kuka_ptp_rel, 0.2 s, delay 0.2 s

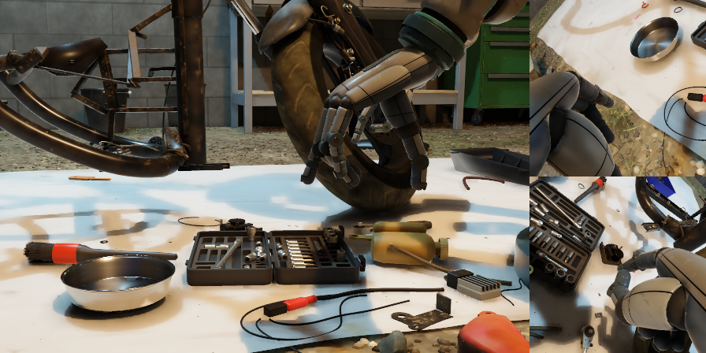R joints 154 -8 22 119 -12 3 6, 499 0 191, 0 0 -100, 89 46 0, 0, tips 32 78 94, 29 110 116, 5 29 74, -8 26 71, -19 29 66. L joints 138 -13 -59 136 -83 56 59, 357 467 198, 0 0 -100, -89 -46 0, 75, tips 15 10 122, 17 -103 119, 5 -56 111, -13 -59 115, -26 -71 105. Torso joints 46. Camera 127 1023 294, 52 -84 -16, -85 -53 0

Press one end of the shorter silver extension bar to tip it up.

R: SET_little({little_x 0.3, little_y -1.1, little_z -0.4})
L: GRIP(64.5)
L: SET_index({index_x -1.0, index_y 0.1, index_z -0.4})
L: SET_middle({middle_x 0.3, middle_y 0.7, middle_z -1.1})
L: SET_ring({ring_x -0.1, ring_y -0.7, ring_z -1.0})
L: SET_little({little_x 0.4, little_y 1.1, little_z -2.6})
